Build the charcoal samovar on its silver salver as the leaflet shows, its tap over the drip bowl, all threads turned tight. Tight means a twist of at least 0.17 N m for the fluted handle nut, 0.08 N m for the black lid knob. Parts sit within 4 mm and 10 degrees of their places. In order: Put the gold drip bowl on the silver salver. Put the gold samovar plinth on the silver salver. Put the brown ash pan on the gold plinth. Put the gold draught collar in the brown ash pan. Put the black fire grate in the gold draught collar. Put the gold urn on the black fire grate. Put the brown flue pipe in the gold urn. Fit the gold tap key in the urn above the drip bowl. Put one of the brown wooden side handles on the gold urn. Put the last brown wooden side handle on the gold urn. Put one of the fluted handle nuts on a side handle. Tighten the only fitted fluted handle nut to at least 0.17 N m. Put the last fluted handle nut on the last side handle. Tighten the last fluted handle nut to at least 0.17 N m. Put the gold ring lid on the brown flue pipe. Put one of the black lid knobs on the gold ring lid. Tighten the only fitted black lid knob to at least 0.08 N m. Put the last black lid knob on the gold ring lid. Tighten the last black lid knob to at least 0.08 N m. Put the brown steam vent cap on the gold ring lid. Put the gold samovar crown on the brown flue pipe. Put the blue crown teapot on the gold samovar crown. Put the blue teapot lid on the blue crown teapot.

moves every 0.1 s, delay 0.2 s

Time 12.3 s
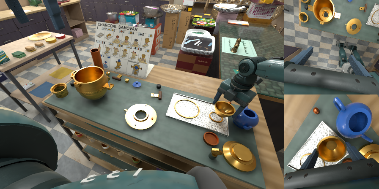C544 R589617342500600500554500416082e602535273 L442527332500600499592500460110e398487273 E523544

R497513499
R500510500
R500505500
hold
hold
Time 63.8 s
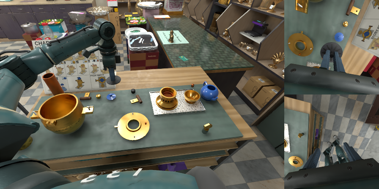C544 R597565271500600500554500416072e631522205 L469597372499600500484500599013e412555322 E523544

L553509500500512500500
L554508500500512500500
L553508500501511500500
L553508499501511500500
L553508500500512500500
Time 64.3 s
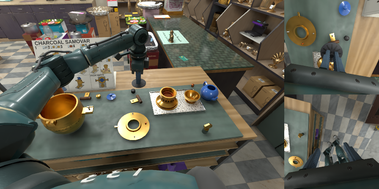C544 R597565271500600500554500416072e631522205 L499602372500600499506501600013e436559330 E523544

L553508500500512500500e550495499
L550509500501511500500e549494496
L538511500501508499500e538499494
L524513500500505499500e526502494
L511510500e513501497
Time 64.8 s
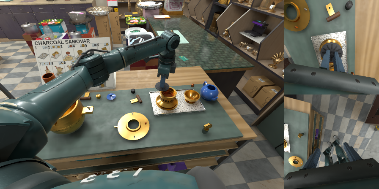C544 R597565271500600500554500416072e630522205 L527608372499600500528500596013e463558331 E523544

hold
hold
L499499500
L500500500
L504506499
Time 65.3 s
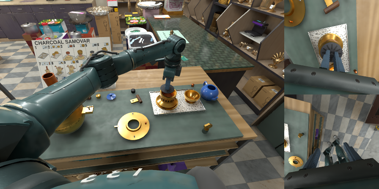C544 R597565271500600500554500416072e631522205 L532611372500600500530500595013e471558329 E523544

L508512497
L506513498
L502511500501500500500
L500511500
L500510500
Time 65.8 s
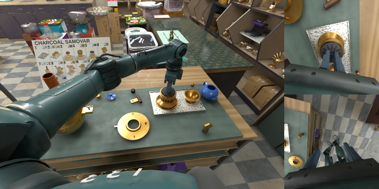C544 R597565271500600500554500416072e630522205 L534615372500600500530500595013e473559328 E523544

L500506500
hold
hold
L500500500500500500511
hold
hold
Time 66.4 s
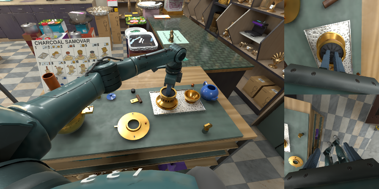C544 R597565271500600500554500416072e631522205 L534619372500600500530500595013e473561328 E523544

hold
L500498500
L499490500
L498481498
L493478490
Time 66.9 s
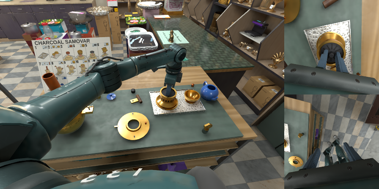C544 R597565271500600500554500416072e631522205 L534619372500600500530500595024e473561328 E523544

L487480482
L486484482
L490489486
L495495492
hold
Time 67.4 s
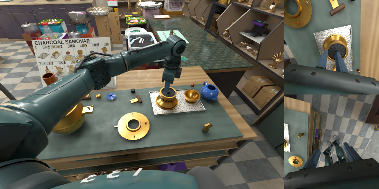C544 R597565271500600500554500416072e631522205 L529608366500600501530499595024e464560330 E523544

hold
hold
B500500501
B500499511
B501499528
B501498543
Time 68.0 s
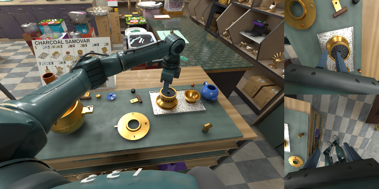C544 R597565271500600500554500416072e630522205 L528607364500600500530500595024e461560331 E523544

B501498548
B501498541
B501499526
hold
hold
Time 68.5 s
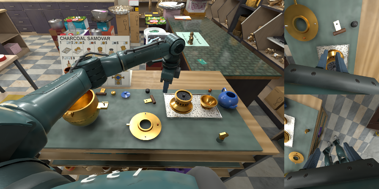C544 R597565271500600500554500416072e631522205 L528607364500600500530500595024e462560331 E523544

hold
hold
hold
L485497498501504500516
L469494496502509499500
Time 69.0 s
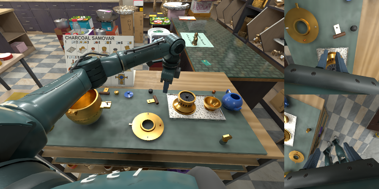C544 R597565271500600500554500416072e630522205 L528607364500600500530500595024e461560331 E523544

L457492495502512498500
L451492494503514499500
L449491494503515499500
L449490494502515498500
L449491493502515498500e445493485
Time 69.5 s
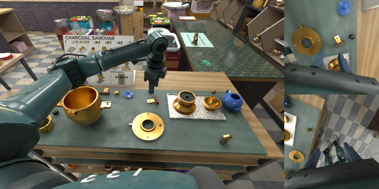C544 R597565271500600500554500416072e631522205 L511604361502600505546495589040e441561331 E523544

L449491493503515498500e446489481
L449491493502514498500
L449490494502514498500
L450490494502515498500
L449491493502515497500
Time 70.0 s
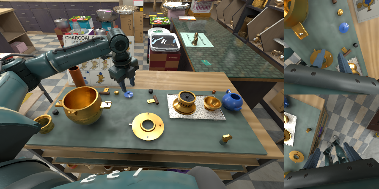C544 R597565271500600500554500416072e631522205 L482598357509599509569487571040e411557321 E523544

L449491493501515497500
L452492493501514498500
L464500495501510498500
L478508497501506499500
L490508499500503500500
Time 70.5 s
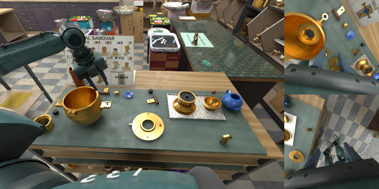C544 R597565271500600500554500416072e631522205 L455593353517598510585481549040e388548301 E523544

hold
hold
hold
L503510501500499500500
L506520502500498500500
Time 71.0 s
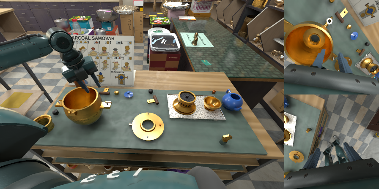C544 R597565271500600500554500416072e630522205 L449595353518598509588479544040e384546296 E523544

L506526502
L505526502
L505525502
L505522502
L503513501
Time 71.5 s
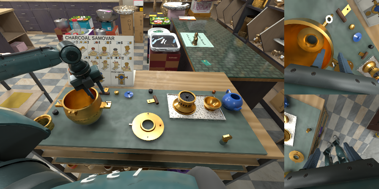C544 R597565271500600500554500416072e631522205 L451607354518598509587480545040e386549298 E523544

hold
hold
hold
L499500501500500500460
hold
L500500500
